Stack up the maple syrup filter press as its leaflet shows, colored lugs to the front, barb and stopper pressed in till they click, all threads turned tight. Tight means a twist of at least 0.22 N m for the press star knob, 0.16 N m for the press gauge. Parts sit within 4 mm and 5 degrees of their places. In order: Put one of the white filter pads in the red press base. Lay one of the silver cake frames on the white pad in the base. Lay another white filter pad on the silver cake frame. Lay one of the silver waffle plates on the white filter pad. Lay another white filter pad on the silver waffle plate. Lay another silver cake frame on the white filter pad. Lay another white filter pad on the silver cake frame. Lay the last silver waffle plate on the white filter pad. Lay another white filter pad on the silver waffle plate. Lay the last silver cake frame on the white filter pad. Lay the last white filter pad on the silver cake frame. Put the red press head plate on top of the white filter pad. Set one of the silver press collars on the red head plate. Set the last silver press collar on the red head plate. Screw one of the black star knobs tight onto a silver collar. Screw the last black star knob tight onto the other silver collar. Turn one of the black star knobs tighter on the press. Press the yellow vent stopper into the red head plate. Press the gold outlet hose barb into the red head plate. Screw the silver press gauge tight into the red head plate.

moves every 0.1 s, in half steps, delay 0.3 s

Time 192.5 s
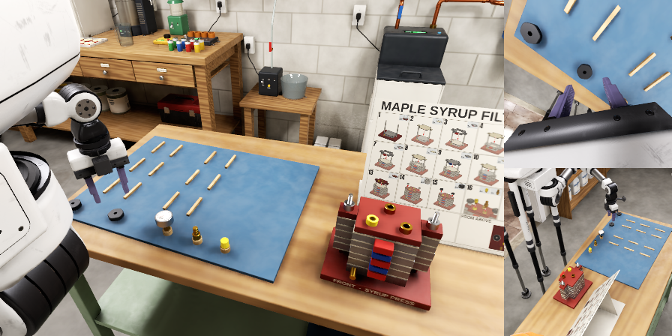C534 R412622401501600500585499552054e351548336

hold
R502520499
R504540498
R504550498
R503544501
R500538500
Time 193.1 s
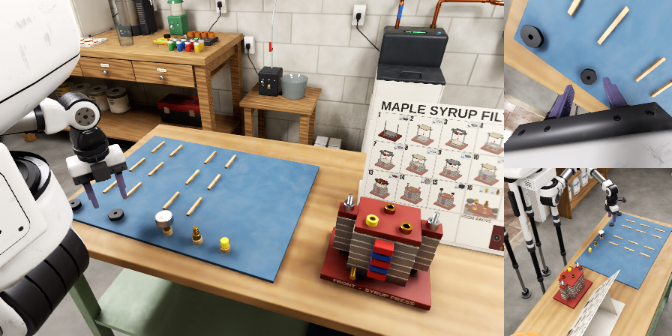C534 R411626401500600500585500552054e351550336

R500534500
R500520500
R500508500
hold
hold
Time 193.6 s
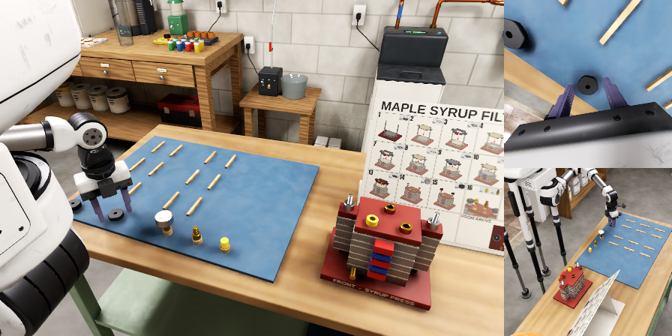C534 R411637401500600500586500552054e351555338

R500500500500500500470
hold
hold
hold
hold
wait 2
